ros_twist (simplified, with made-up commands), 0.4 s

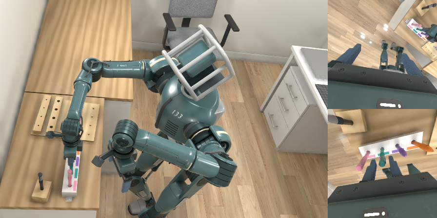R 512 -38 152, 0 1 -100, -35 -94 -1, 34. L 440 254 451, 0 0 -100, 0 -100 0, 110. Base. Camera 734 791 1428, -41 -55 -72, -89 42 19

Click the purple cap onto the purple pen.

right_twist: {linear: {x: -0.003, y: -0.002, z: 0.052}, angular: {x: 0.00, y: 0.00, z: 0.00}}
right_gripper: {position: 0.034}
left_twist: {linear: {x: 0.000, y: 0.000, z: 0.000}, angular: {x: 0.00, y: 0.00, z: 0.00}}
left_gripper: {position: 0.110}
cmd_vel: {linear: {x: 0.000, y: 0.000}, angular: {z: 0.000}}
